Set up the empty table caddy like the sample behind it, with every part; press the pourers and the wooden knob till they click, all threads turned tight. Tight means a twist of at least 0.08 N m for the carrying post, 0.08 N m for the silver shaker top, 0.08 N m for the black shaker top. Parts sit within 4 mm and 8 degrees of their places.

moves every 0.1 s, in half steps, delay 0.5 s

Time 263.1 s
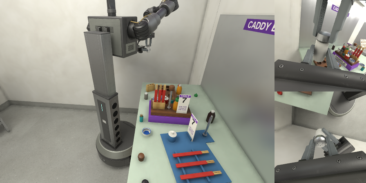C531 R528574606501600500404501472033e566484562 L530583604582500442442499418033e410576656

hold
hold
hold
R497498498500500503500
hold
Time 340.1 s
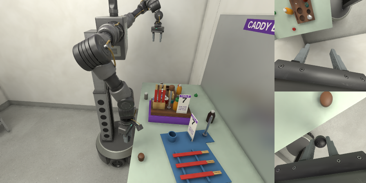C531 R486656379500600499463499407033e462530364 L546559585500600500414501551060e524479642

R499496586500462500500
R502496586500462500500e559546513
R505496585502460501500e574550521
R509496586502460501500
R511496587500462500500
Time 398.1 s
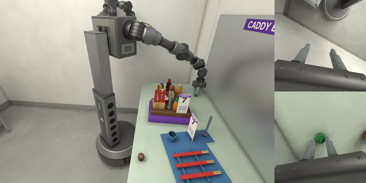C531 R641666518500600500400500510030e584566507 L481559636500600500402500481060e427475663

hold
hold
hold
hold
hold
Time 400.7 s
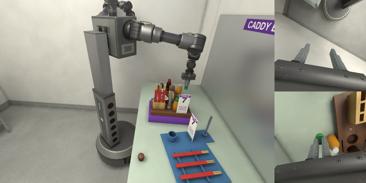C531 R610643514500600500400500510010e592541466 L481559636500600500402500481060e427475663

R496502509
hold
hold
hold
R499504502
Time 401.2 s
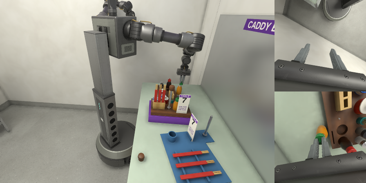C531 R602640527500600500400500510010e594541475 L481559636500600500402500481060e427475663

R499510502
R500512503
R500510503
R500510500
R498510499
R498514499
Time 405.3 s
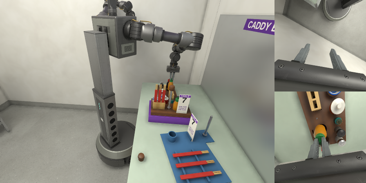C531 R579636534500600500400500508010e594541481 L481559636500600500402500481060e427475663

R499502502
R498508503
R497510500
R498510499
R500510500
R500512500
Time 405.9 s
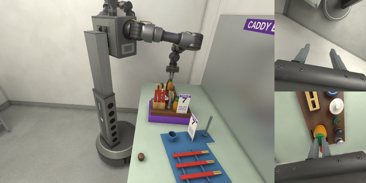C531 R579636534500600500400500507010e594541481 L481559636500600500402500481060e427475663

R498510499
R498510499
R500510500
R500510500
R500510500
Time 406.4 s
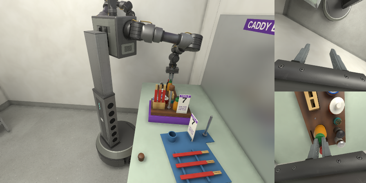C531 R579638534500600500400500507010e594543482 L481559636500600500402500481060e427475663

R500508500
hold
R500498500
hold
hold
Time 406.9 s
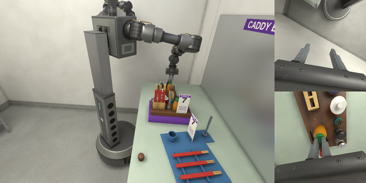C531 R579642534500600500400500507010e593545482 L481559636500600500402500481060e427475663

hold
hold
hold
R498500499500500500515
hold
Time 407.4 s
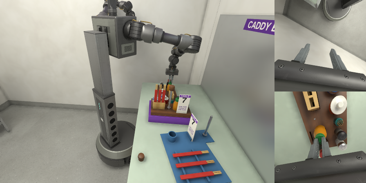C531 R579643534500600500400500507010e593545482 L481559636500600500402500481060e427475663

R500500500
hold
R500494500
R500480500
R501462498500496503500
R502444494501482506500
R508432481500464510500
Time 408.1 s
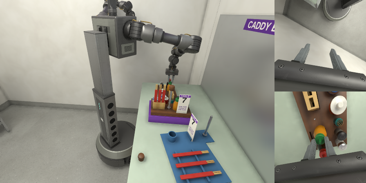C531 R579643534500600500400500507025e593546482 L481559636500600500402500481060e427475663

R524428456501444513500e501444447
R540428435503430517500e498430434
R546428422505424521500e492426430
R547430421509426521500e485432432
R544434428510430520500e486438448
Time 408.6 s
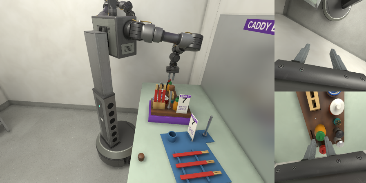C531 R580635534498600500400498501025e594541480 L481559636500600500402500481060e427475663

R536444440510440517500e488458462
R528460458507458510500e491476481
R517476473505472506500
R508488489
hold
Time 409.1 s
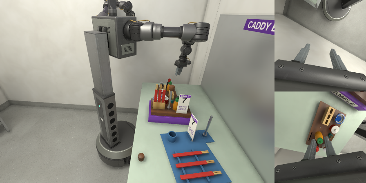C531 R591613514481598499424484437025e591520460 L481559636500600500402500481060e427475663

hold
hold
hold
hold
hold
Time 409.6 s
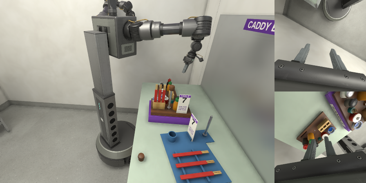C531 R596605506474597498446484417025e590517456 L481559636500600500402500481060e427475663

R500502500
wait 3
B500500504
B500500513
B500500525
R499498504 B500500537
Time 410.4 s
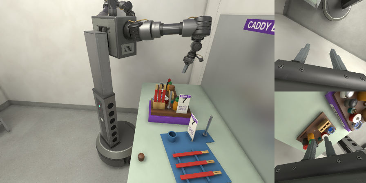C531 R596606506474597497446483418025e590517456 L481559636500600500402500481060e427475663

R498498506500498500500 L495500504 B500500547
B500500556
B500500563
L497500500 B500500569
B500500574
R499498502 B500500577
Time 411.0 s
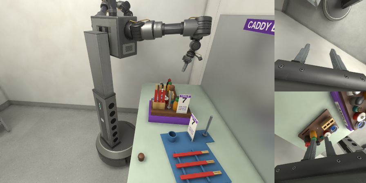C531 R597606519475597495453484413025e596517473 L471559639500600500404500472060e412475660

B500500577
B500500575
B500500572
B500500567
B500500562
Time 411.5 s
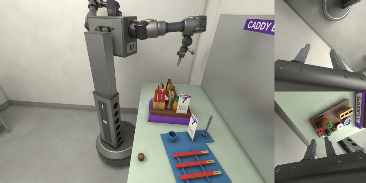C531 R593606559477597489478484404025e605517515 L440559642500600500414500448060e376475647

B500500554
R501500498 B500500544
R502500497 L503500500 B500500534
B500500522
B500500511
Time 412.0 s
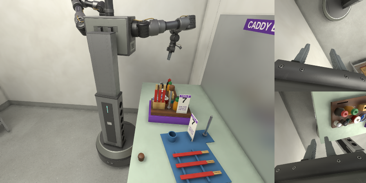C531 R577605599481597483505483402025e601517558 L408559636500600500432500427060e346475624

R504502498 L504498501 B497500502
B491500499
B483500499
L499498492 B474500500
B466500500
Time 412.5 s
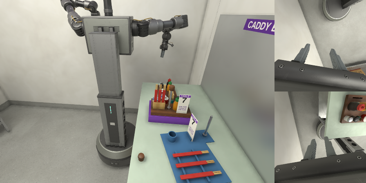C531 R566605616483597480518483403025e596517575 L393559631500600500442500418060e335475613

B459500499
B453500499
B447500499
R501500498 B441500500
B438500500
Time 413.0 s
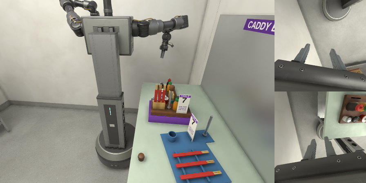C531 R566606610483596480518483403025e596517568 L393559625500600499442500418060e335475606

B433500500
B431500499
B431500499
B430500499
B431500499
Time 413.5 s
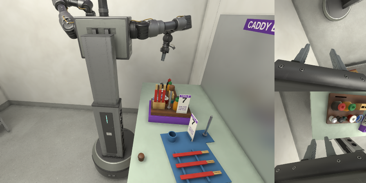C531 R564606578483597480518483403025e593517534 L391559594500600500442500419060e332475572

B433500499
B435500500
B439500500
B443500500
B450500499
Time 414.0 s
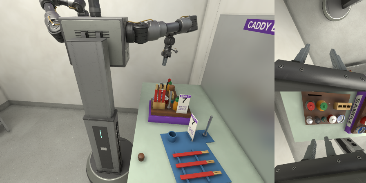C531 R561606543483597481518484403025e590517503 L388559559500600500442500419060e330475542

B456500499
B462500500
B470500500
B478500500
B486500500
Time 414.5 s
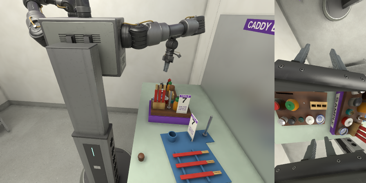C531 R557605505483597481518484403025e587517463 L384558521500600500442500419060e326475502

B494500500
B499500495
B500500484
B500500471
R504500495500502500500 B500500460
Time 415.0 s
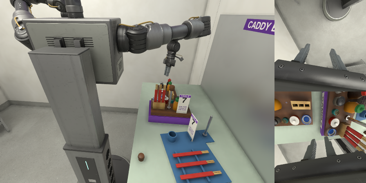C531 R556605489483597481518484403025e586517449 L383558505500600500442500419060e325475488

L506496495 B500500450
R504500495 B500500441
B500500434
R500500500 B500500429
B500500426
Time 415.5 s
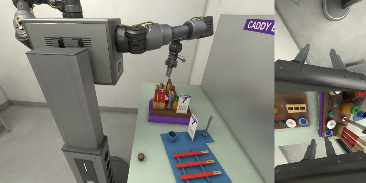C531 R559606483482597481513483402025e587517440 L387559507500600500438500422060e329475492

B500500424
L500500497 B500500424
B500500427
B500500431
B500500438
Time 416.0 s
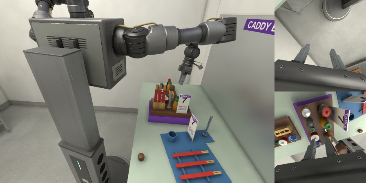C531 R576606450478597486490483402025e593517403 L414559514500600500422500438060e354475513

B500500446
B500500455
R498498503 B500500466
L496500502 B500500478
B500500491
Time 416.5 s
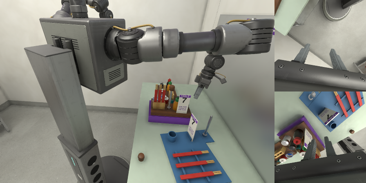C531 R586606408475597493463484409025e589517358 L448559514500600500407500462060e389475530

R499500504
hold
hold
hold
L500498497
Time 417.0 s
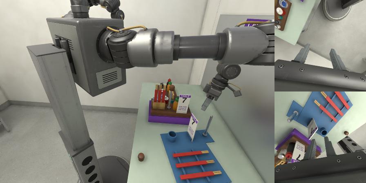C531 R585606384474597497449484416025e581517334 L466559510500600500403500477060e411475536

hold
hold
hold
R504518491502494501500
R510540480504486505500
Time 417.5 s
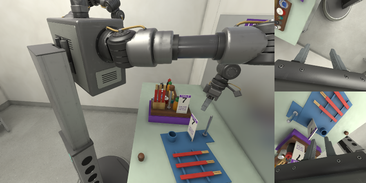C531 R585606385474597497449483416025e581517335 L465559511500600500403500477060e410475536

R516566467507476507500
R522586459509468509500
R523602455510464510500
R520610458512462511500
R521614461513462512500e504572535
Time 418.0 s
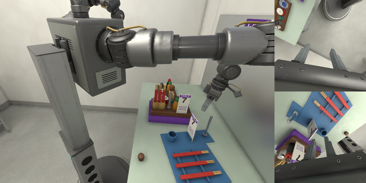C531 R586608384474596497452484414025e581519335 L465559511500600500403500477060e410475536

R521612461515462511500e502578541
R517604463513464509500e497578545
R514590471511470508500e494570550
R511568478508478506500e491558543
R508542486506486502500e492542524
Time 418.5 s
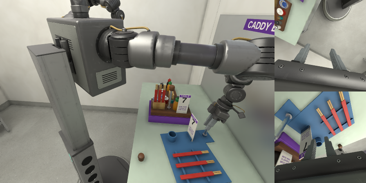C531 R591631374466594496479488403025e582529339 L465559510500600500403500477060e410475536

R502520494504492501500e496524509
hold
hold
hold
R500516503498500499500
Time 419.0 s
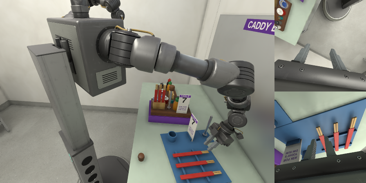C531 R596658365458591495511499401025e581551353 L466559511500600500403500477060e410475536

R499532504
R499536504
R502530501
R500518500
hold
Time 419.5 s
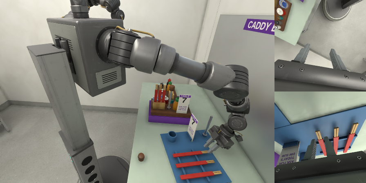C531 R596660364458591495513500401025e581553354 L465559510500600500403500477060e410475536

hold
hold
R500500500500500500475
hold
hold
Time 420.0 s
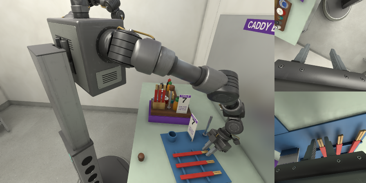C531 R596667365458591494513500401025e579559358 L465559511500600500403500477060e410475536

R500498500
hold
hold
hold
R499490502
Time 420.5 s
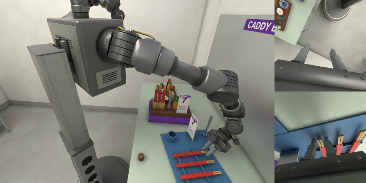C531 R596668365458591494513500401013e579559358 L465559511500600500403500477060e410475536

R499478502
R500470500
R498466499
R500460500
R500458500
R499450502
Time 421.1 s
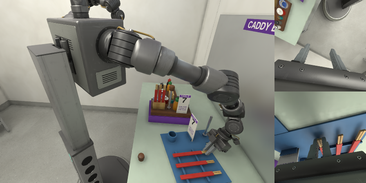C531 R595666365458591494513500401012e580557356 L465559511500600500403500477060e410475536

R497442500
R498432499
R500424500
R499418502
R497416500
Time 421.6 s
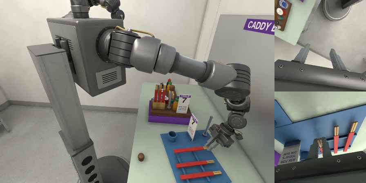C531 R596656365459591494513500401012e582547350 L465559511500600500403500477060e410475536

R499414502
R499414502
R499414502e497446483
R498418499e497434490
R499422502e496442492
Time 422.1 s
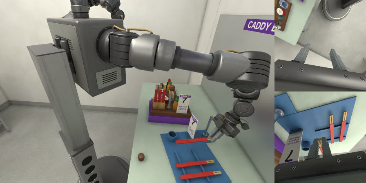C531 R596638365459591494513500401012e583537342 L465559510500600500403500477060e410475536

R500428503e495454494
R503442502e496462499
R508456506e499468509
R516472509496498495500e501476516
R525484513494498488500
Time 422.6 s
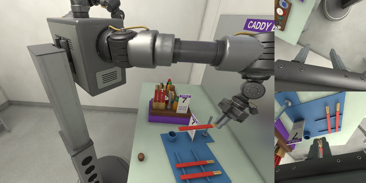C531 R595615365459591494513500401012e582522336 L465559510500600500403500477060e410475536

R536494521491496481500
R549496531490494476500
R560496541490492473500
R567494551489492470500
R567494558489492467500
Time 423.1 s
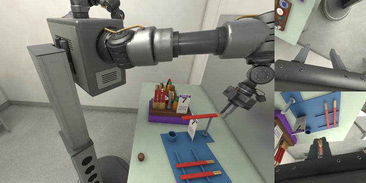C531 R597600366460592493513499401012e581512337 L465558510500600500403500477060e410475536

R563494563491494469500
R558492567493494468500
R554490569495492469500e498486565
R548490570495492469500
R545490574497494470500
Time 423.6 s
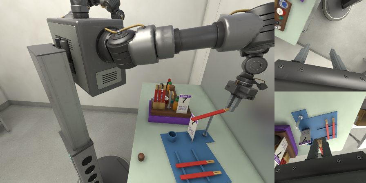C531 R613598377485597482517485403012e583508352 L465559510500600500403500477060e410475536

R540490578498494472500
R536490580498494472500
R529490580500496473500
R523490581502496474500
R518490585504496474500
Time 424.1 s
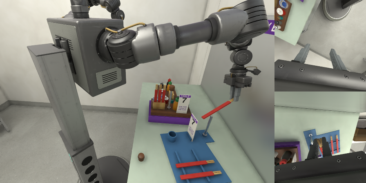C531 R627596394511596476517475405012e583506367 L465559510500600500403500477060e410475536

R512492585504494474500e488518558
R508494585503496475500
R504494587505496476500
R498494585506496477500
R492494583506498477500
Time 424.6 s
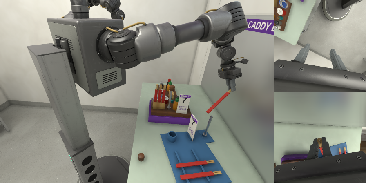C531 R636594415536590476514470406012e580507385 L465559511500600500403500477060e410475536

R486496584506498477500
R482496583508498479500
R476500581508498481500
R473500579508500481500
R466502574508500481500
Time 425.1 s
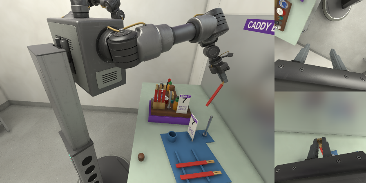C531 R638592439557580482511471405012e575511402 L465559511500600500403500477060e410475536

R460504572510500483500
R456504572510502483500
R452506569509502484500
R446506565511502485500
R442508559511502485500
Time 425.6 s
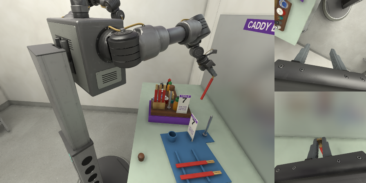C531 R632592464572568488506477403012e564518422 L465559511500600500403500477060e410475536

R440510555509502487500
R437510553509504487500
R432512547508504489500e435546539
R429512540508504489500e438546531
R428514534507504490500e436544528
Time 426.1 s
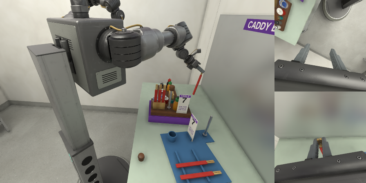C531 R619593482582557493502486401012e550527436 L465559511500600500403500477060e410475536

R428514532507504490500e432542525
R427514526506506492500e431538524
R430514521506504492500e432532520
R439516515505504494500e455526512
R452516512504504495500e482522502
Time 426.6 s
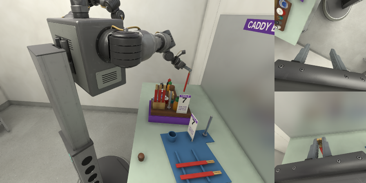C531 R602596495587549494497493400012e536536445 L465559511500600500403500477060e410475536

R472516504e495516496
R486514502e500512497
R494508501e501506498
Re501504496
hold
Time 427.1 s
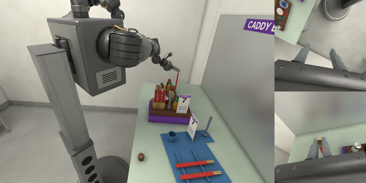C531 R582600502590543493492499400012e518546450 L465559511500600500403500477060e410475536

hold
R500498497499500494500
R498498496500500490500
R495498496501500488500e496514495
R495498496500500490500
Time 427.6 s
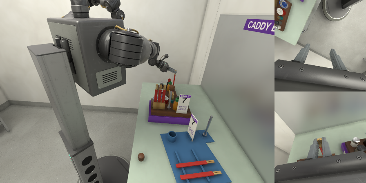C531 R579603502590542492492500400012e518548450 L466559511500600500403500477060e410475536

hold
hold
hold
hold
hold
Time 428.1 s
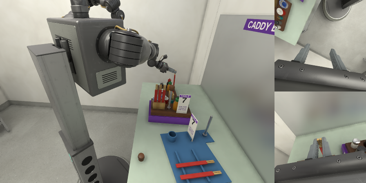C531 R578603502593536492492500400012e517550450 L465559511500600500403500477060e410475536

R501500498
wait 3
R500498497499500504500
R500498497500500510500
R501498498502500511500e527492493
R501498498501500508500
hold
hold
